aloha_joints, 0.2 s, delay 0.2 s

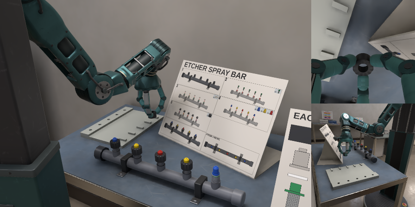R joints 39 23 87 39 -109 96, 446 -226 101, -1 -7 -100, -53 -84 6, 25, tips 0 -21 152, 18 10 152, -19 11 151. Torso joints 743. Base. Camera -610 -416 556, 92 15 -37, 14 -99 -6
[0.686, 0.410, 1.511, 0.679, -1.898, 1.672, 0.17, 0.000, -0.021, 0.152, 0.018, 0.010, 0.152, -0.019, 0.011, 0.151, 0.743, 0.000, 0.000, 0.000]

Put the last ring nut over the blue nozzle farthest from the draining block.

[0.986, 0.277, 1.788, 0.710, -1.964, 1.810, 0.08, 0.000, -0.009, 0.146, 0.002, 0.002, 0.144, -0.006, 0.003, 0.145, 0.744, 0.000, 0.000, 0.000]
